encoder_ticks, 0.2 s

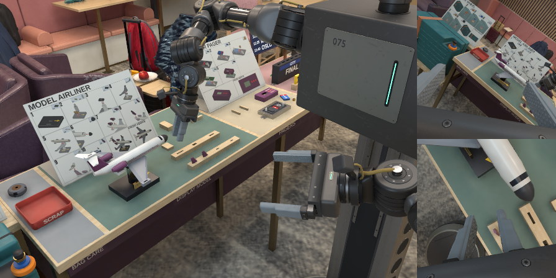R joints 108 93 -128 134 -63 -27 -48, 331 -497 152, 31 -5 -95, -14 -99 1, 29. L joints 36 42 -42 143 -35 -32 -87, 439 54 346, 51 -84 -19, -78 -55 30, 110. Torso joints 877. Base. Camera 859 451 787, -48 -70 -52, -81 58 -3
3276,3111,596,3567,1337,1736,1501,29,2453,2530,1570,3670,1655,1681,1056,110,877,0,0,2048

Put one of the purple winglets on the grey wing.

3172,3190,617,3568,1451,1735,1270,29,2453,2529,1570,3670,1655,1680,1057,110,877,0,0,2048
